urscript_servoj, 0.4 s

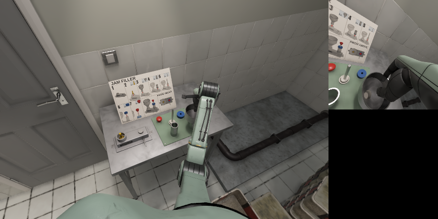R joints -29 32 96 5 -91 -6, 642 347 212, 0 0 -100, 80 59 0, 10, tips 19 36 149, 21 77 150, 8 52 89, -14 49 80. Torso joints 694. Base. Head 45 48. Camera 87 55 853, 48 47 -74, 70 -71 0
servoj([-0.4996, 0.5573, 1.6702, 0.0818, -1.5900, -0.1069])
rq_move(234)
set_thumb([0.019, 0.036, 0.149])
set_index([0.021, 0.077, 0.150])
set_middle([0.008, 0.052, 0.089])
set_ring([-0.014, 0.049, 0.080])
set_torso([0.694])
set_base([0.000, 0.000, 0.0000])
set_head([0.7788, 0.8367])

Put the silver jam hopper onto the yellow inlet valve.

servoj([-0.5008, 0.5533, 1.6747, 0.0787, -1.5861, -0.1065])
rq_move(227)
set_thumb([0.019, 0.031, 0.150])
set_index([0.020, 0.084, 0.151])
set_middle([0.008, 0.052, 0.092])
set_base([0.000, 0.000, -0.0001])
set_head([0.7771, 0.8367])
